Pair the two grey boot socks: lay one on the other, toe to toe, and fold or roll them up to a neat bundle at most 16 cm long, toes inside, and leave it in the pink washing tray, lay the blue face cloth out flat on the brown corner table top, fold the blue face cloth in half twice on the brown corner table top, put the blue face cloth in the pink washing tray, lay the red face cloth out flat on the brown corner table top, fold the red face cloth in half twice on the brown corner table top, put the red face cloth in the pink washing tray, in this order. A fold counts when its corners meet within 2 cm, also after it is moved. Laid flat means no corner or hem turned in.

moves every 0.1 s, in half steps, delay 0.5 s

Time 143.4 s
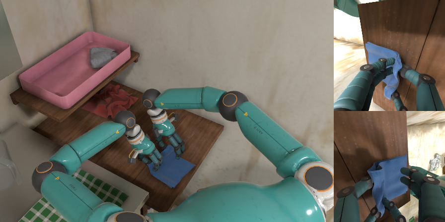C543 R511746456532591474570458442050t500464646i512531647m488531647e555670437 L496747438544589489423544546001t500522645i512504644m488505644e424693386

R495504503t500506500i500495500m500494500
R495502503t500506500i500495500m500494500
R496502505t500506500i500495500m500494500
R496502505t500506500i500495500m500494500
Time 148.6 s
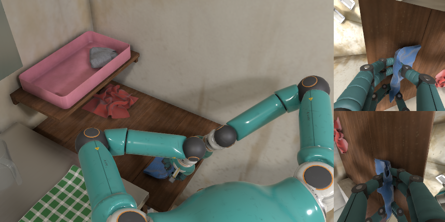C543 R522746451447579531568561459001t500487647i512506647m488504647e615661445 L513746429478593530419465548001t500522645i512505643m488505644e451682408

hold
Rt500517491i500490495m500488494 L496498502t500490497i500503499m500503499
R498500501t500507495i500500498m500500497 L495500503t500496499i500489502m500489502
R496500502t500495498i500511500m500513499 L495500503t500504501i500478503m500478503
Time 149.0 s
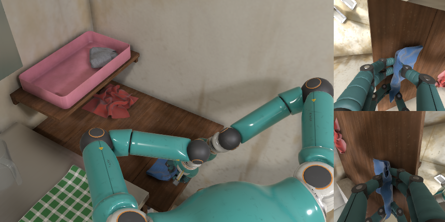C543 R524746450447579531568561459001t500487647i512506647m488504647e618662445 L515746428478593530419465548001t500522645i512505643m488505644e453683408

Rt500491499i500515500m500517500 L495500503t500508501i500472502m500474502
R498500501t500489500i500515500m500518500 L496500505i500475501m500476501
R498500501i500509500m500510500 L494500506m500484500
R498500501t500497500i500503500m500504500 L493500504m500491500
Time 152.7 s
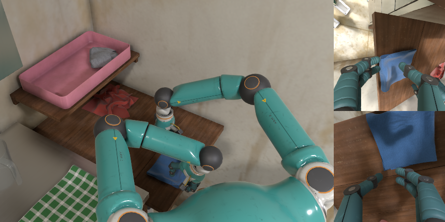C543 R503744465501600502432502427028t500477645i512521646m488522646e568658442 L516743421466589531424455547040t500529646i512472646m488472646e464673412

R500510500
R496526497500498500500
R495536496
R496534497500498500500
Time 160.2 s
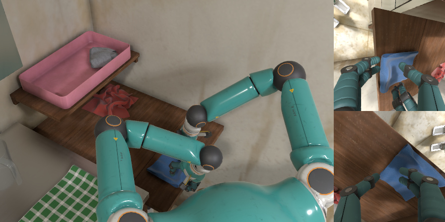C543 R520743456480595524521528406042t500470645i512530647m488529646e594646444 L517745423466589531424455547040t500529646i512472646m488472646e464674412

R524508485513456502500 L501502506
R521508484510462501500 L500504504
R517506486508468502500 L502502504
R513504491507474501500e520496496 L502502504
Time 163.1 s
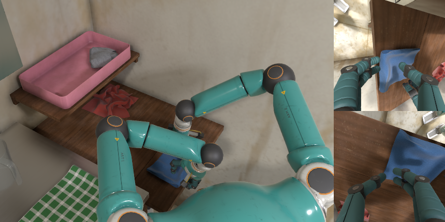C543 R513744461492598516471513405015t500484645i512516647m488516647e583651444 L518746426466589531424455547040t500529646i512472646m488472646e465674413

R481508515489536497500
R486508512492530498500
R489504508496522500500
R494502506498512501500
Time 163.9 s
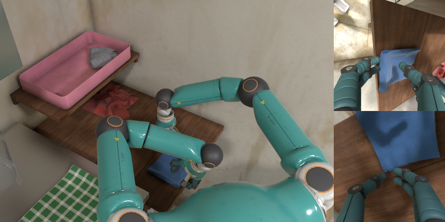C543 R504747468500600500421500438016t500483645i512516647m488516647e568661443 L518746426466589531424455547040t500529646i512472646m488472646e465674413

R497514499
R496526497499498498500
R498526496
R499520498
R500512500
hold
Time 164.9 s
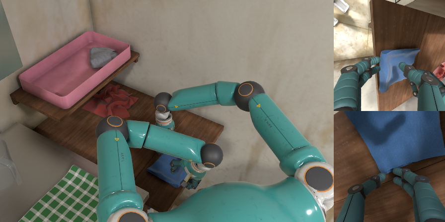C543 R503752467501600500421500439016t500483645i512516647m488516647e566665443 L518746426466589531424455547040t500529646i512472646m488472646e465674413

R506500503t500503499i500497499m500497499
Rt500508496i500493497m500493497
Rt500513494i500489496m500490496
Rt500511496i500491497
Rt500506498m500495498
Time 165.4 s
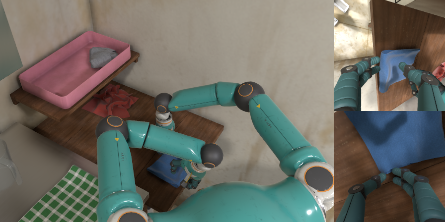C543 R503753468501600500421500439011t500486645i512514647m488514647e567665443 L518746426466589531424455547040t500529646i512472646m488472646e465674413

Rt500503500i500496499m500498500
Rt500501500i500497499m500500501
Rt500500501i500498500m500501501
R501500502t500494501i500504500m500506501
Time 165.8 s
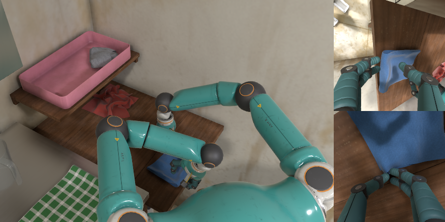C543 R504753468501600500421500439000t500495642i512506645m488505644e567665443 L518746426466589531424455547040t500529646i512472646m488472646e465674413

R505494504t500483503i500515502m500516502
R506474503501498502500t500476502i500522501m500522501
R506454499501492502500t500480501i500519501
R515462490507474501500t500488500m500511500
R524480481513454502500
R527490479515446503500
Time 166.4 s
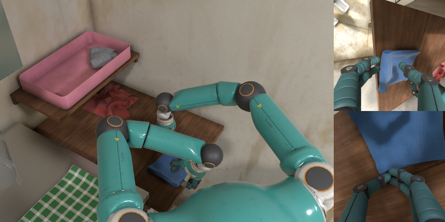C543 R504753468501600500421501439000t500493643i512507645m488508645e567665443 L518746426466589531424455547040t500529646i512472646m488472646e465674413

R527490479515446503500
R529490478515446503500
R529490478515446503500
R529492478514446501500e542472498
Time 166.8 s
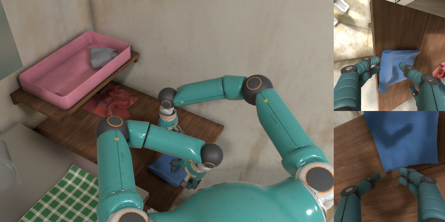C543 R507745467499600504430502428040t500471645i512528647m488527646e571659444 L518746426466589531424455547040t500529646i512472646m488472646e465674413

R527494479514446501500e539476497
R527498479515446503500e542482498
R530502479515446503500e545488499
R528502480515446503500e545492499
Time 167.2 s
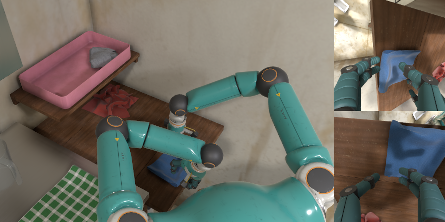C543 R513743463493599515466511407042t500470645i512529647m488528646e581652445 L518746426466589531424455547040t500529646i512472646m488472646e465674413

R528506480515446503500e545496499
R527508479515446503500e544496497
R527510479515448503500
R528510480513448502500
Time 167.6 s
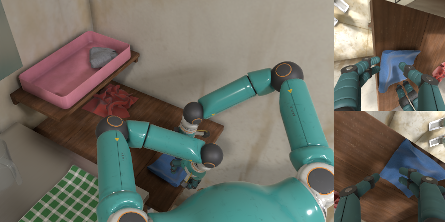C543 R519742457482596522511524404042t500470645i512529647m488528646e593647444 L518746426466589531424455547040t500529646i512472646m488472646e465674413

R526512481513450502500
R523508483513454502500
R519508485510462501500e527498495 L500500500
R515506490508470502500e522496495
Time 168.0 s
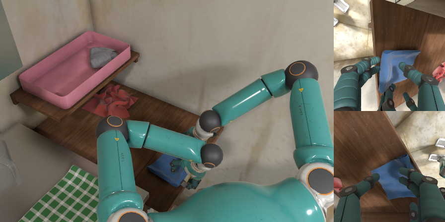C543 R525743452470592524548536420042t500470645i512529647m488528646e603646444 L518746426466589531424455546040t500529646i512472646m488472646e465674413

R511504492505478502500e516498496
R507502496503488501500e510496497
hold
hold
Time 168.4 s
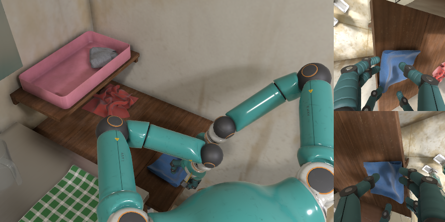C543 R530745449462590521570542442042t500470645i512529647m488528646e610647443 L518746426466589531424455547040t500529646i512472646m488472646e465674413

hold
R491496500495510496500t500492500i500509500m500509500 L492488489499500498500
R482492501491520491500t500483500i500517500m500517500 L484474475497500495500
R472488499489530488500 L477462465494500489500
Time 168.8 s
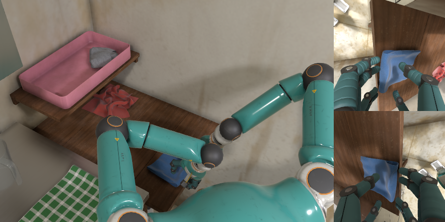C543 R532746447459589519577545454042t500470645i512529647m488528646e613647442 L518746426466589531424455547040t500529646i512472646m488472646e465674413

R468486499485536485500t500490500 L472456456492500489500
R468488499483538484500e431480498 L470454457492500489500
R468490499483540484500 L474458460494498489500
R466496500483540484500 L478466468495498491500e462476480
R464498501483540484500 L485474476494500494500e471478484
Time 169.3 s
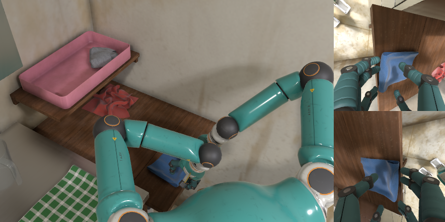C543 R530745447463591518574541447055t500463646i512535647m488535647e610645442 L516743423468590530423457547040t500529646i512472646m488472646e462673412

R469504501483538484500 L488480482495500496500
R470506500483534486500 L489486483495500496500
R473502501486530487500 L491484487498500496500
R478504501489526488500 L493488488498500496500
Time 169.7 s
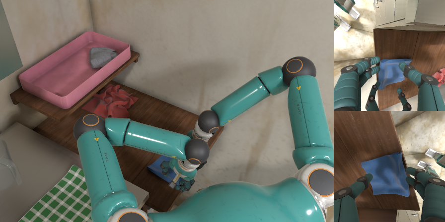C543 R523743447478596515559525423074t500454646i512545647m488545646e595642442 L510734414476594525419466549040t500529646i512472646m488472646e450668408

R482504501491522491500 L495492491
R487502500493516495500 L497494495499500498500
R494500501496508497500 L498496496
hold
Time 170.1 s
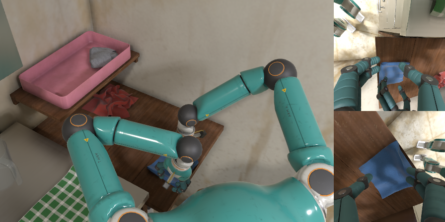C543 R516743447493600506536509407075t500454646i512545647m488545646e583644442 L507729409480595522418471550040t500529646i512472646m488472646e445664404

hold
hold
R500512500
R498532501
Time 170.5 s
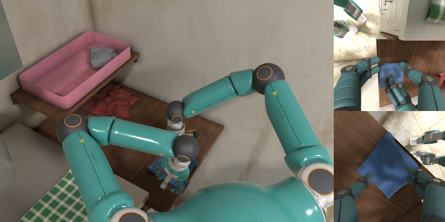C543 R512744447500600499520499402075t500454646i512545647m488545646e576648442 L506727407482596521418474550040t500529646i512472646m488472646e442663403

R496544502
R496542502
R498530501
R500516500
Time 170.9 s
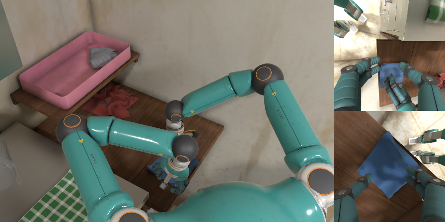C543 R512744447500600499519499402075t500454646i512545647m488545646e576648442 L506726407482596521417474550040t500529646i512472646m488472646e442663403

hold
R502506499
hold
hold
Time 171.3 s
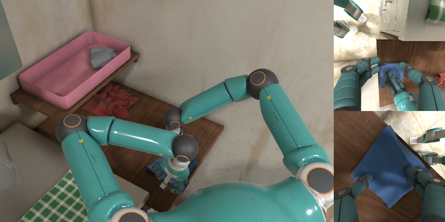C543 R511753448500600499519499402074t500454645i512546647m488545646e573654443 L506726407482596521417474550040t500529646i512472646m488472646e442663403

hold
Rm500501501
Rt500499501
hold
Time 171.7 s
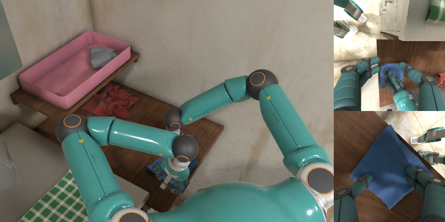C543 R512753448500600499519499402075t500454645i512546647m488545646e574654443 L506726407482596521417474550040t500529646i512472646m488472646e442663403

hold
R500504500499492498500t500499500
R496504502499478498500m500501500
R492504502498466501500
R494504501498462501500t500499500
R494504501500462500500
R494504501500462500500i500499500
R494504501499462498500
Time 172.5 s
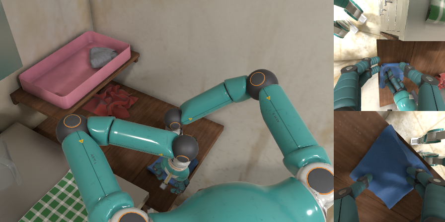C543 R511752448501600500523499403075t500453646i512546647m488545647e573654443 L506726407482596521417474550040t500529646i512472646m488472646e442663403

R496506500499462498500
R496504500498462501500
R497504499498464501500
R497506499500464500500m500501499
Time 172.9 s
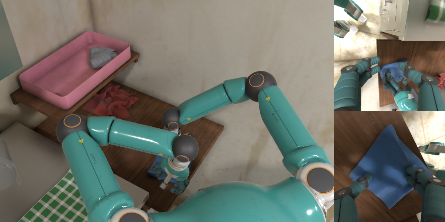C543 R510753448500600500552500414076t500453646i512546647m488546647e573656444 L506726407482596521417474550040t500529646i512472646m488472646e442663403

R499506498500462500500
R499504498499462498500
R501504497499462498500
R503504496500462500500t500501500
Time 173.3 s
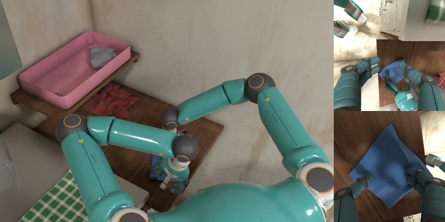C543 R509753448500600500573499431076t500453646i512546647m488545647e573658444 L506726407482596521417474550040t500529646i512472646m488472646e442663403

R502504495500462500500m500500501
R503506494499462498500
R504506495499462498500
R506504494498462501500
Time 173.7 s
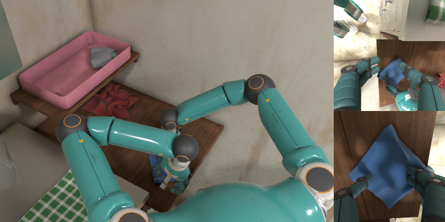C543 R508753448501600500587499451076t500453646i512545647m488546646e573659444 L506726407482596521417474550040t500529646i512472646m488472646e442663403

R508504494498462501500
R508506494499462498500
R508506494499462498500
R508504494500462500500
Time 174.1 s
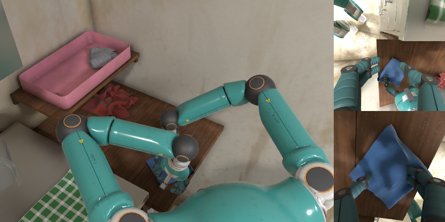C543 R508753447501600501597499477075t500453645i512545647m488545647e574660444 L506726407482596521417474550040t500529646i512472646m488472646e442663403

R509504495500462500500
R507506496500470500500i500501500m500501500
hold
hold
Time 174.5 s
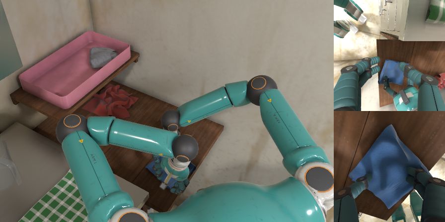C543 R509753446501600500600499504075t500453645i512545647m488545647e575661445 L506726407482596521417474550040t500529646i512472646m488472646e442663403

hold
R504480500500500500500t500508500i500492500m500492500 L504504507
R510458501500506504500t500512500i500488500m500488500 L507510512501500502500
R520462503500520513500t500512500i500488500m500488500 L510512515503500505500
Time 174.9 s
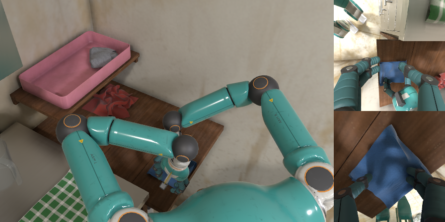C543 R511753445501600501596499527075t500453645i512545647m488545647e577661445 L506726407482596521417474550040t500529646i512472646m488472646e442663403

R531480504500532521500i500493500m500493500 L514512517503500505500
R540490506500538525500t500506499i500495499m500495499 L516512521503500505500
R540492506500540525500t500503500i500497500m500497500 L516514521503500505500
R537494505499540523500t500503500m500497500e571488496 L517518523503500505500
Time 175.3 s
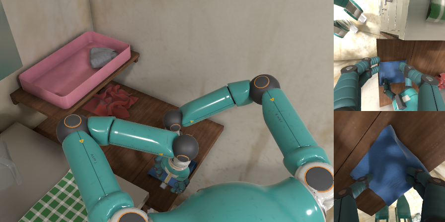C543 R511750445500600501596500527069t500457646i512542647m488542647e577660445 L506727408482596521417474550040t500529646i512472646m488472646e442663403

R535496506500540525500t500509498i500493499m500493499 L519522526504500507500
R535500506502540524500t500501500i500499500m500499500 L522534533506500508500
R536506503501538522500t500507499i500494499m500495499 L526546540507500510500
R531510504500534521500t500497501i500501501m500501501 L529548541506500511500
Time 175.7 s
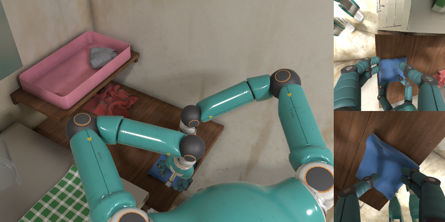C543 R518745446484599503599516502048t500467645i512532646m488532646e592655447 L509730412478595523419469549040t500529646i512472646m488472646e447665406

R525508505501528518500 L526544536505500509500
R520508503500522513500 L520534528506500506500
R514506501499518510500m500501500 L514526522505500504500
R508502502 L508514511
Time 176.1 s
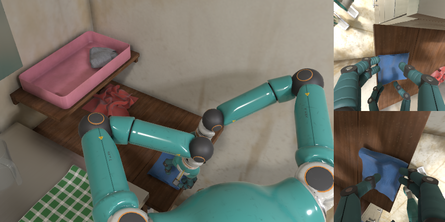C543 R525744447468594511590534473039t500472644i512529646m488528646e608654445 L514736419473592527421463548040t500529646i512472646m488472646e455668409

R503502501501502502500 L502504504501502502500
hold
L500500500500500500500
R500502500 L500502500
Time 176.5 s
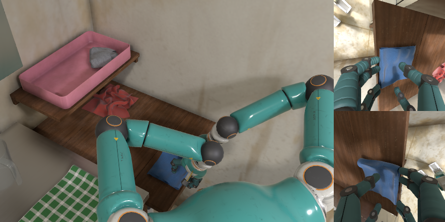C543 R531746448460590518579544457041t500471645i512529647m488529647e619658444 L519745426467589530423456546040t500529646i512472646m488472646e465674413

R498512501 L502512499
R496524502498502501500 L501526497
R498534501 L499536498
R498538501 L500540500502500499500
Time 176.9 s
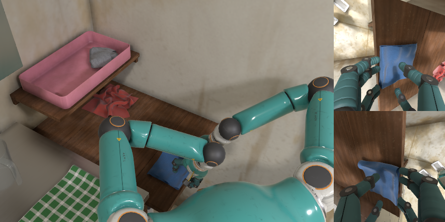C543 R531746448459589519577545455042t500470645i512529647m488529647e621660443 L519746427466589531424455546040t500529646i512472646m488472646e467675413

R500534500 L500534500
R500526500
R500516500 L500500500
R500508500
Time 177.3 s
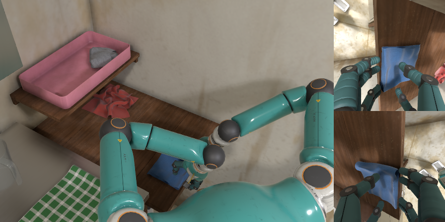C543 R531750448458589519576545454042t500470645i512529647m488529647e620662444 L519750427466589530424455546040t500529646i512472646m488472646e467677413

R500506500i500499500
L500502500
R500504500
L500502500
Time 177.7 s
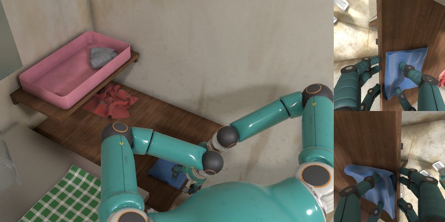C543 R531757448458589519576545454043t500470645i512529647m488529647e620668445 L519755427466589531424455546040t500529646i512472646m488472646e468681413

Rt500501501 L498502501
hold
Ri500499499
Ri500498499
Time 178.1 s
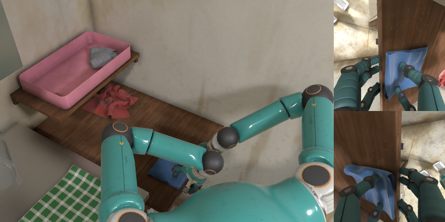C543 R531757448458589519576546454043t500469645i512530647m488529647e620668445 L520755427466589531424455546040t500529646i512472646m488472646e468681413

hold
R500504500
Rt500502500 L500502500
L500504500
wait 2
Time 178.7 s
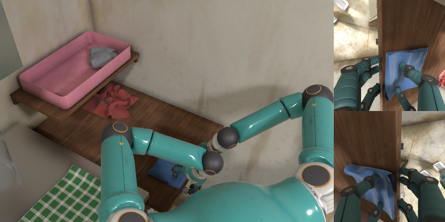C543 R531757448458589519576546454043t500469646i512529646m488529647e620668445 L519755427466589531424455546040t500529646i512472646m488472646e468681413

hold
L501502502
R500502500i500498501
L500502500
R500504500t500502499 L500502500
Lt500499500
L500502500
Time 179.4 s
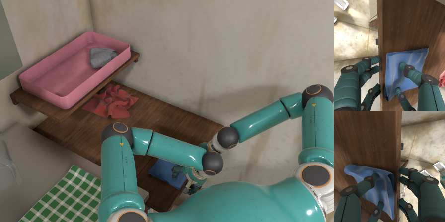C543 R531757448458589519576546454043t500470646i512529646m488529647e620668445 L519756427466589531424455546040t500529646i512472646m488472646e468681413

Ri500498499
Rt500502500
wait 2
R500504500
L498502501
hold
